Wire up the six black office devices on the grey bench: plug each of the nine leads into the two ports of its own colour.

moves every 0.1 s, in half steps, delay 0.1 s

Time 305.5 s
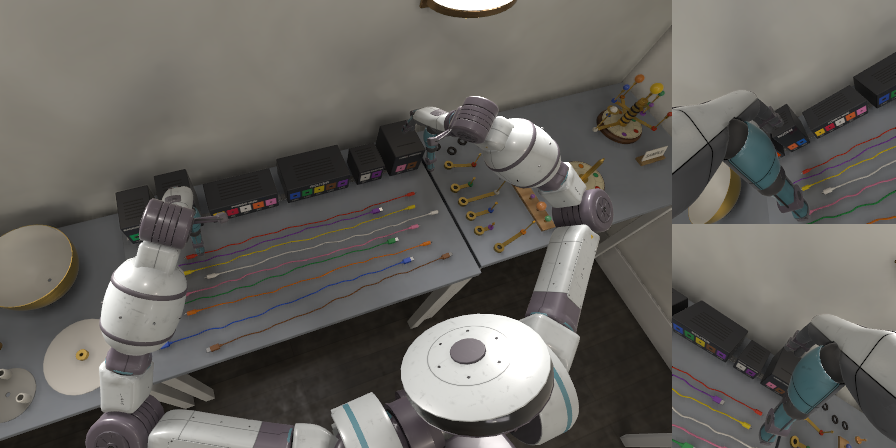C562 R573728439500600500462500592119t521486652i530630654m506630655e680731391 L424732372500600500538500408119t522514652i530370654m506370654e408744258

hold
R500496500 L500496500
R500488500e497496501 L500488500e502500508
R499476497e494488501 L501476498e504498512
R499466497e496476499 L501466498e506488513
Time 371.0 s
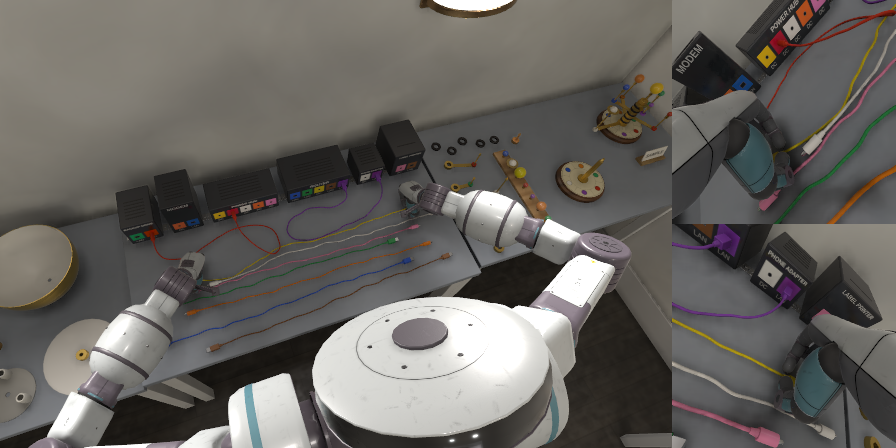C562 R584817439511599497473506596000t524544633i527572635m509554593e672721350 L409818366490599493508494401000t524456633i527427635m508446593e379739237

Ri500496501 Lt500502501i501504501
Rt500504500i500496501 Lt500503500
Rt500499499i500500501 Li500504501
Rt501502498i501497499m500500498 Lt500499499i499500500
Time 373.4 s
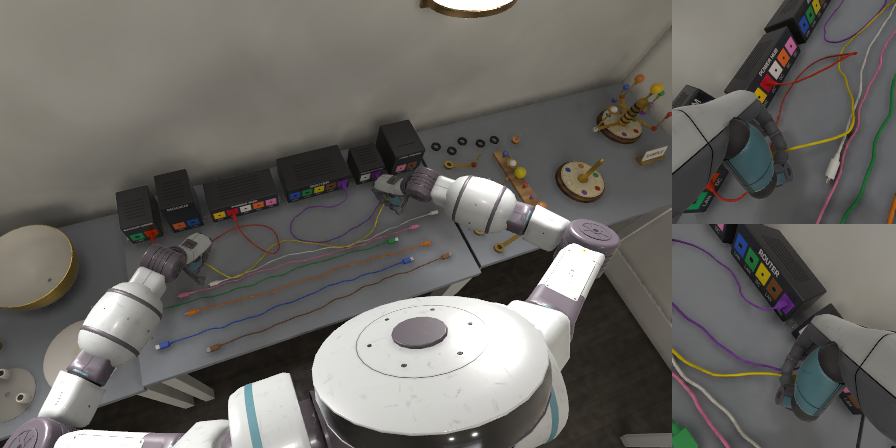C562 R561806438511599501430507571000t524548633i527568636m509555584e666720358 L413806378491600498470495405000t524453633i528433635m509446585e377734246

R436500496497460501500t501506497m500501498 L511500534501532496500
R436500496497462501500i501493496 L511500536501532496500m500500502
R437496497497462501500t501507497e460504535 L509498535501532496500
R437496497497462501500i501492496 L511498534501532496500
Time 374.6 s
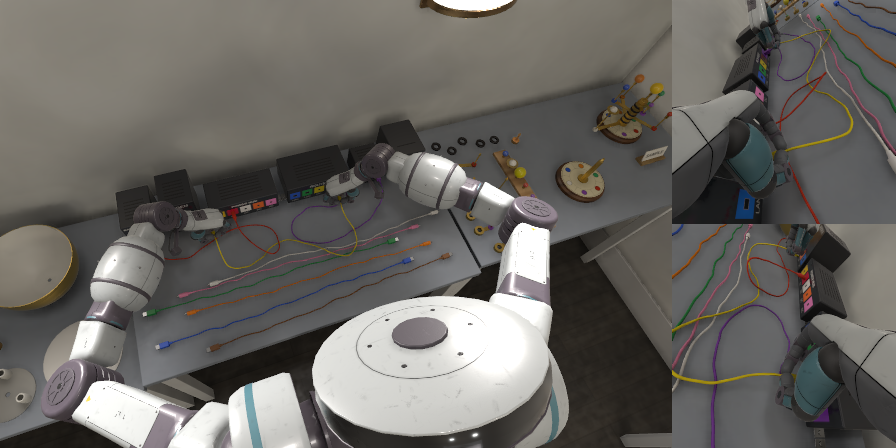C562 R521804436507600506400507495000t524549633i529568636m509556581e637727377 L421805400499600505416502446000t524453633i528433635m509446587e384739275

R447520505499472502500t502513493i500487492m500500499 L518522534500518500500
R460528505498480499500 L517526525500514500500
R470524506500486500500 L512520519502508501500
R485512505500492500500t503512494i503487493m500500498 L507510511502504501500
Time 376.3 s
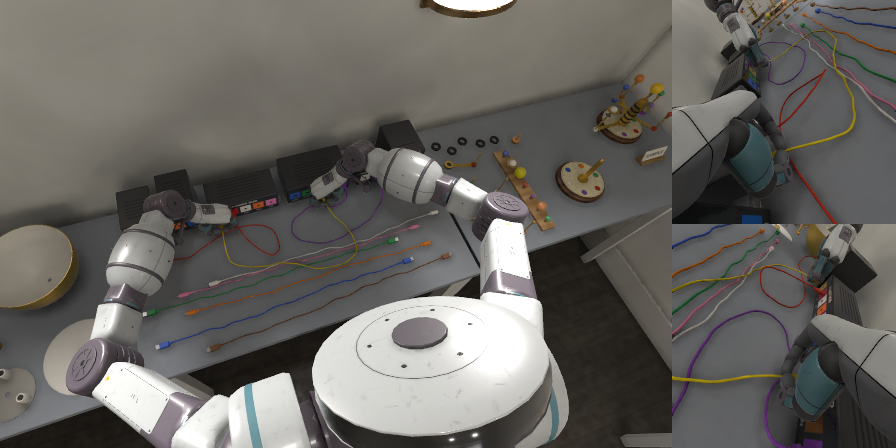C562 R510809437505600506403506475000t522549633i528567636m509555578e621731383 L425810407501600505409503458000t524453633i528433635m509446585e390743287

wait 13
R499504508498500499500 L499498508498500499500
R500508517496500499500 L498496516496500499500
R499508521 L497498520496500499500
R498504518 L495502515
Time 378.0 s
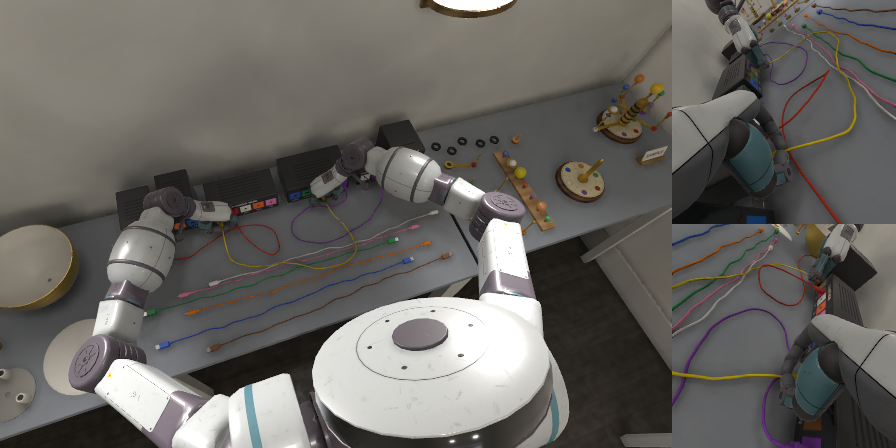C562 R510810439505600505403506475000t522549633i528567636m509555578e619731383 L424809409501600504409503458000t524453633i528433635m509446585e391742289

R495498513 L496502511
R493494508 L497498509
R491492507i501492496 L497496509e500492513
R490492509t503509496i501491495 L496498511t500497499
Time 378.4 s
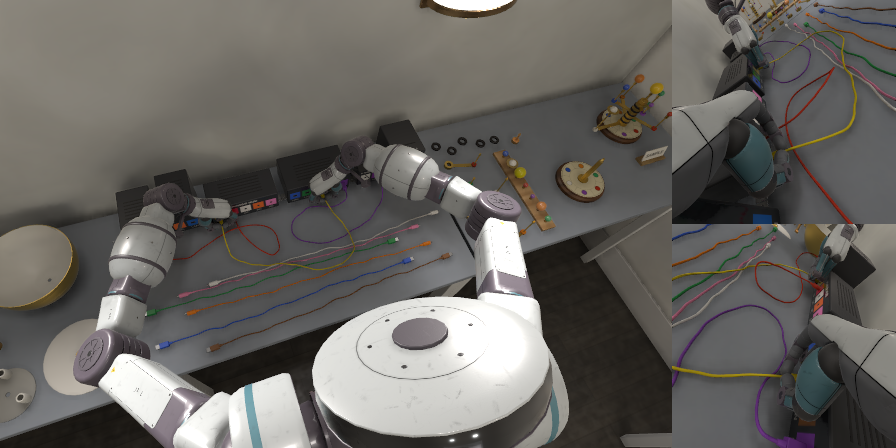C562 R509810441505600504403506475000t523549633i528567636m509555578e617731384 L424809411501600503409503458000t524453633i528433635m509446585e393742292

Rt503511495i502490494 L496500511
Rt503512494i502489493 Lm500500501
Rt503514493i502487492
Rt502515492i501486491 Lt500496499i501504498
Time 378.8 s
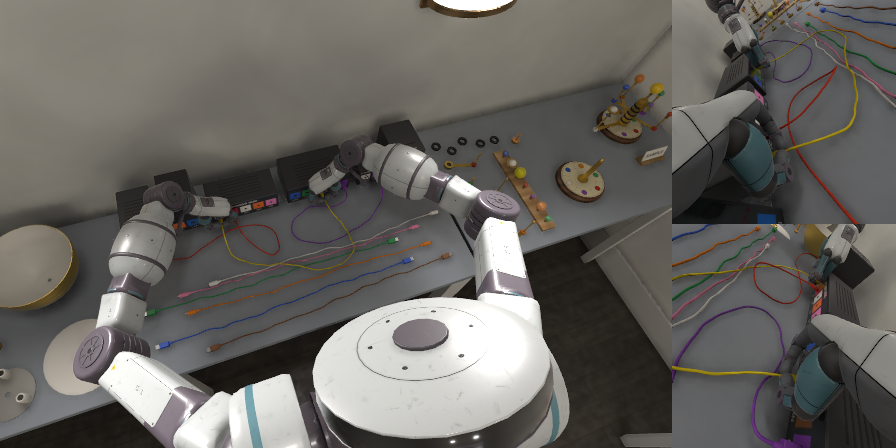C562 R509809442505600504403506475000t524549634i529567637m509555578e616731384 L424809412501600503409503458000t525453633i527432635m509446586e393741293

R495498507 Lt500496498
Lt500495498i501505497
Li501506497m500500499
Lt500494497
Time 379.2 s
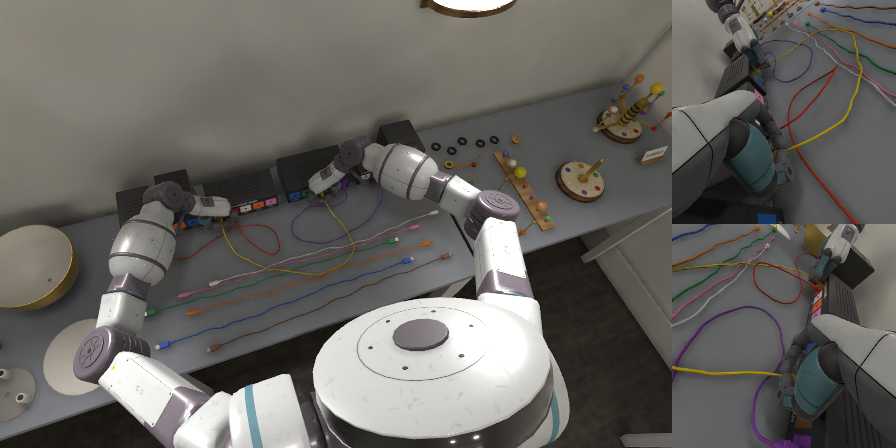C562 R509809442505600504403506475000t524549634i529567637m509555578e616731384 L424809412501600504409503458000t525453633i528432635m509446586e393741293

hold
Lt500493497i501507496m500500499
hold
Lt500492496i502508495m500500498
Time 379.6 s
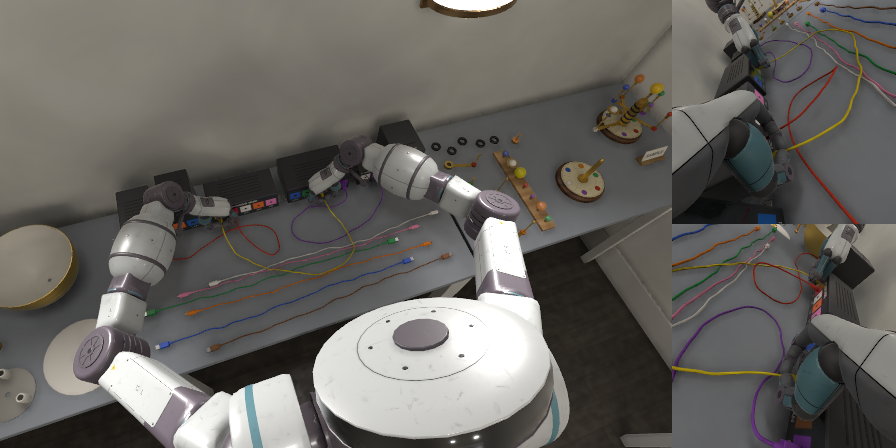C562 R508809442505600505403506475000t524549634i529567637m509555578e616731384 L424809412501600504409503458000t525453633i527432636m509446585e393741293

hold
R495494509504498501500 L496502505504502499500t500491496i502509495m500500498
R490490509509498503500 L496500505510502497500
R489488513511498504500 L495498509514502496500t500490495i501510494m500499498
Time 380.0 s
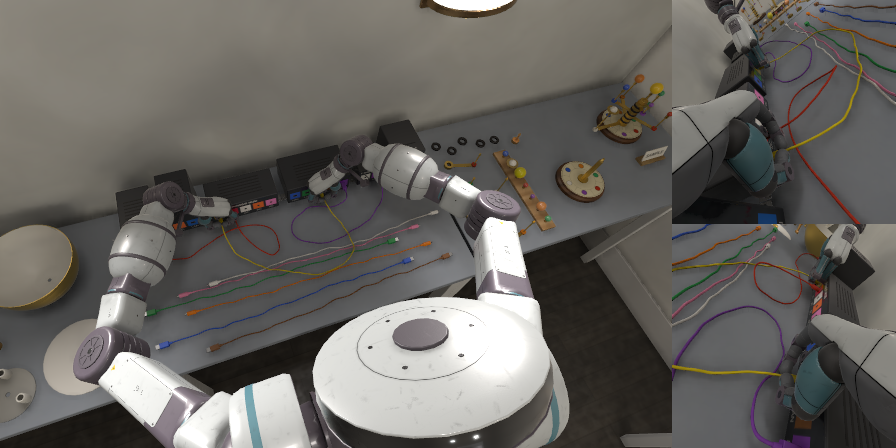C562 R508809442505600506404506474000t524549634i529567637m509555578e616731384 L423809412501600505409504459000t526452633i529433635m509446583e393742293

R488488515511498504500 L495498513514502496500
R486490522509498503500 L493500519511502498500t500489494i501512493
R486492527509498503500 L492502523510502497500
R489496524 L493502519t500487493i502513492m500500499
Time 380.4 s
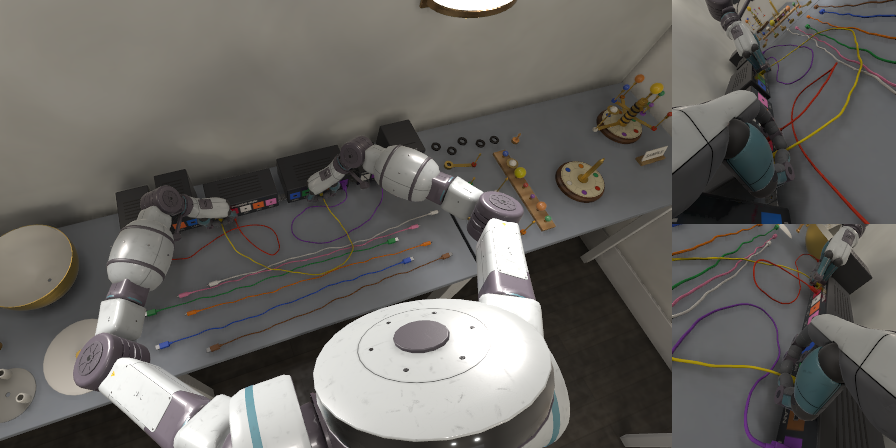C562 R507808443503599513404506473000t526548634i529567637m509555578e618731384 L423809414504599513408509461000t526452633i527433636m509445581e393743290

L491500518
hold
Li503513492m500500498
hold
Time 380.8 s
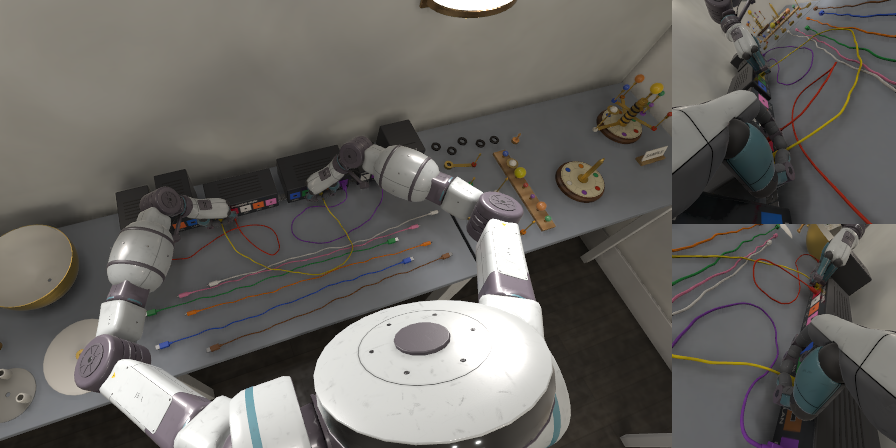C562 R507807443502599514404506473000t527548634i529567637m509555578e617731384 L423809414504599515408510461000t526453633i527433636m509445580e393744290

R497500514 L494500511
R500500506 L496502505
R501500498e511492500 L501502498
R504502495 L502502494
R504500495 L502502494
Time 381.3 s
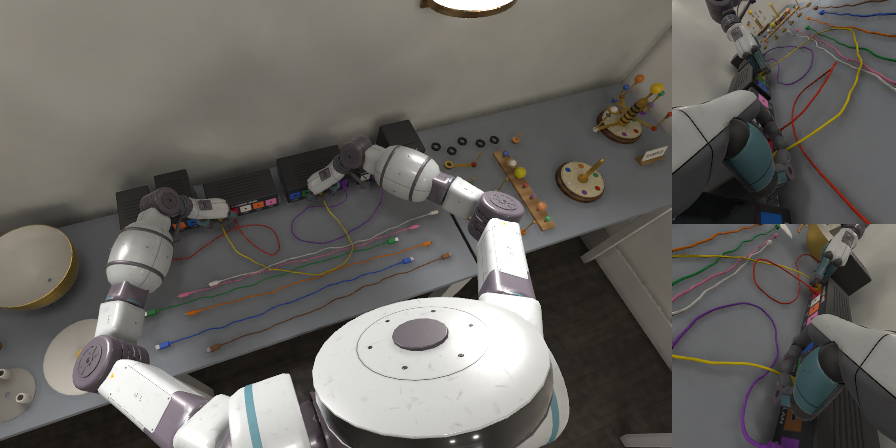C562 R507807443502599515404506473000t527548634i529567637m509555578e619730383 L423809413504599515408510461000t526452633i528433636m509445579e392744289

Lt500488494i502512493
L501498496t501487494
Li503513492
Lt502487493
Rt500511493i501490492m500500503 Lt501491495i502509494m500500503
Rt499501497i500500496m500498508 Lt500500498i500499497m500501508
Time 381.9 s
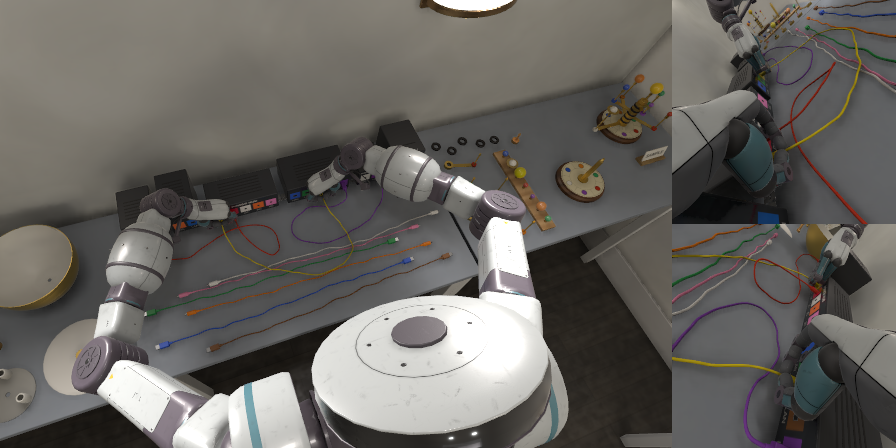C562 R507808443502599514404506473000t525549634i529567637m509555578e620730383 L423809413504599515409510461000t524452633i527433636m509445579e392744288

Rt499493499i499508498m500499509 Lt500507500i499492499m500500510
Rt499491500i499509499m499500508 Lt500508501i499491500m500501506
Rt500491501i498509501m499501508 Lt500508501i499492501m500502505
Rt500496500i498503500 Lt500503501i500497501m500501504
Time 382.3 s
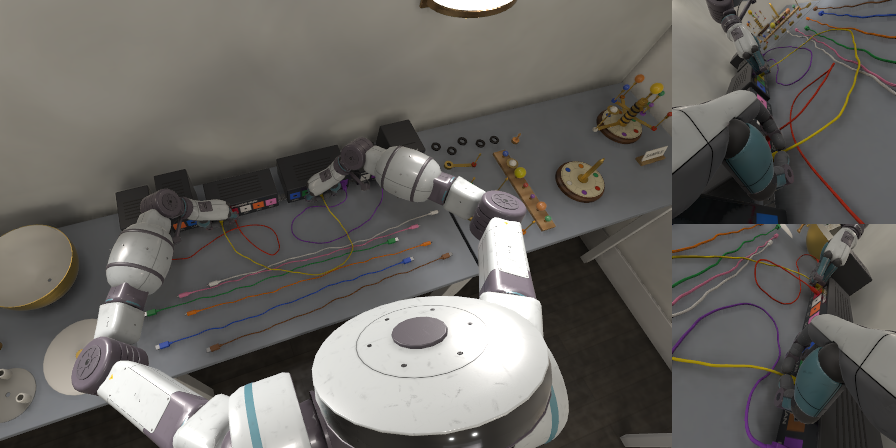C562 R507808442502599515404506473000t524544633i528573635m509554587e620730383 L424809412504599515408510461001t524457633i527427635m509445588e392744288

Ri499500500 Lm500500504
Rm500500501
hold
R501498498 L500496500
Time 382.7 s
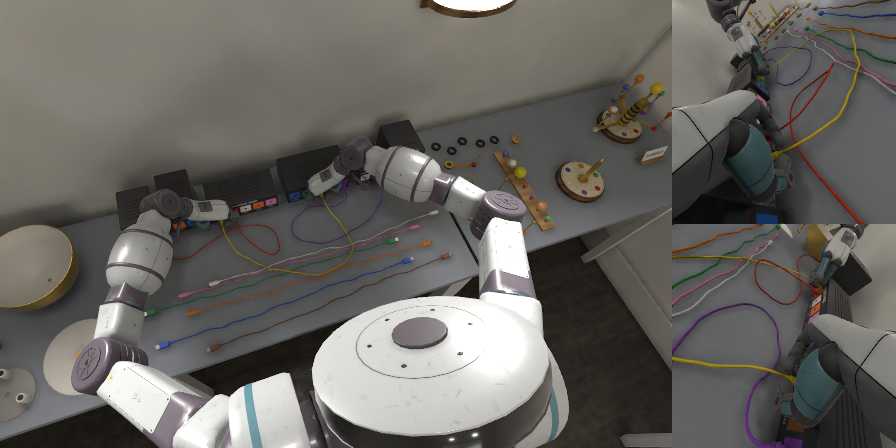C562 R507808442502599515404506473005t524540633i526577635m508555593e620730383 L424809412504599515408510461005t524460634i527423636m509446592e392744288

R503486492500502500500 L503486492500498500500
R508474484500506500500 L504472482498494499500
R520470473500514500500 L506470466498486499500
R532478463500524500500 L506476453497476501500
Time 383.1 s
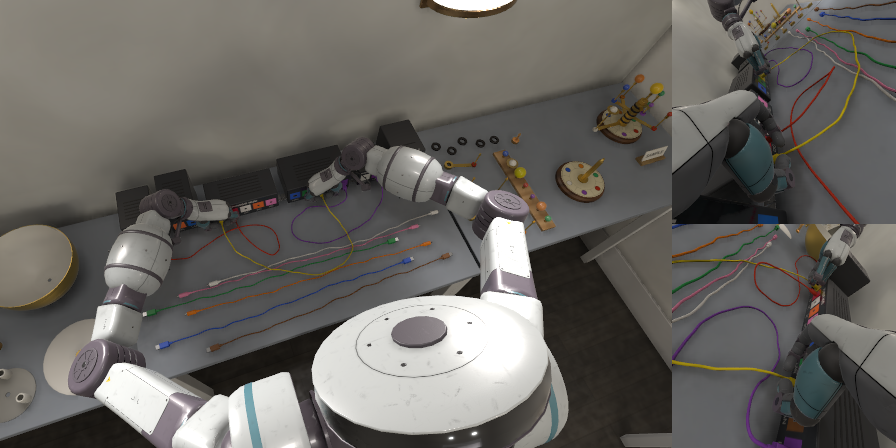C562 R508805441502599515403506475005t524540633i526577635m508555593e622729383 L424807411504599515409510459005t524460634i527423636m509446592e390743286

R549486464499530502500 L505488449496468501500e463484430
R562488475499534502500 L505488455496464501500
R575496491497536501500e575478467 L502496465496462501500
R581500499497536501500e572476466 L500500470496462501500
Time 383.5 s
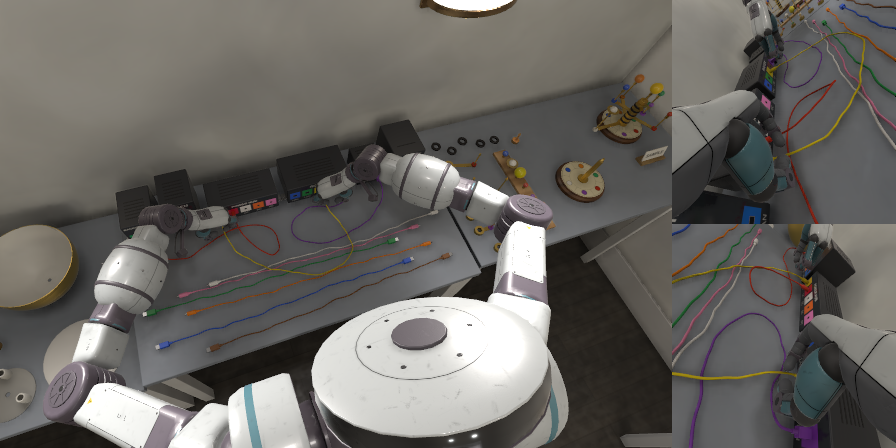C562 R517801434505599514400506494005t524540633i526576635m508555593e636726378 L425803401500599513420508441005t524460634i527423636m509446592e384740273

R583502504500536500500 L499502472496462501500
R585506500500536500500 L500502470496464501500
R584500502500538500500 L497500471497462501500
R585498505500538500500 L497498473497462501500
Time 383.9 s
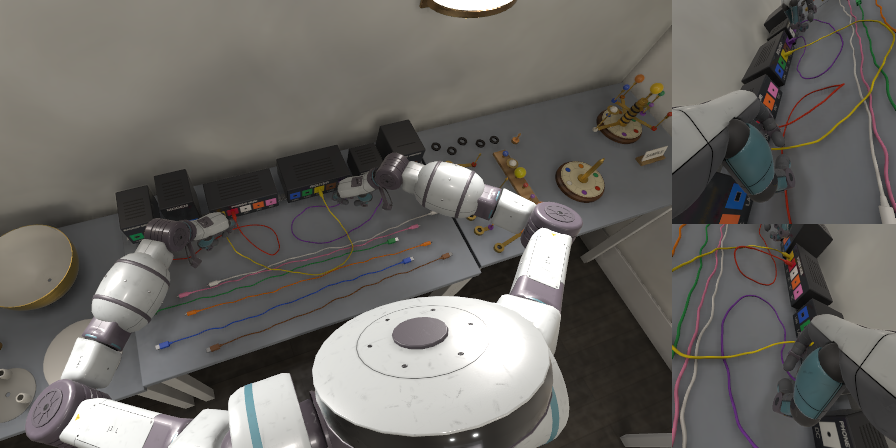C562 R534802434508599511402506520005t524540633i526576635m508555593e651722370 L425803395497600509438505421005t524460634i527423636m509446592e381738263

R584502502498536499500 L499502472496462501500
R584502502497536501500 L499502474496462501500
R584500502499536502500 L499502474495462502500
R586502503500538500500e549472462 L499500474497462503500
